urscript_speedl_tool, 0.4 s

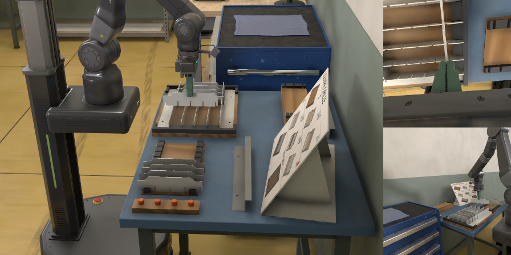R -26 713 1662, 0 100 -1, -10 -1 -100, 1. Base. Camera 853, -1 45 89, 100 3 0

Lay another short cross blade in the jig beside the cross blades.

speedl(in_tool([0.023, -0.262, 0.016, 0.00, 0.00, 0.00]), a=5)
rq_move(255)
set_base([0.000, 0.000, 0.000])
